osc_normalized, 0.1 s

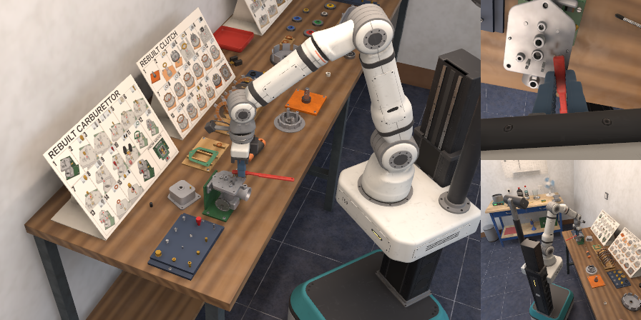R 466 -161 986, -1 1 -100, -57 -82 0, 11. Base. Camera 1066 941 2119, -36 -66 -66, -88 47 0

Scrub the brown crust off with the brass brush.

[0.034, -0.024, 0.000, 0.000, 0.000, 0.000, 1.00, 0.000, 0.000, 0.000]
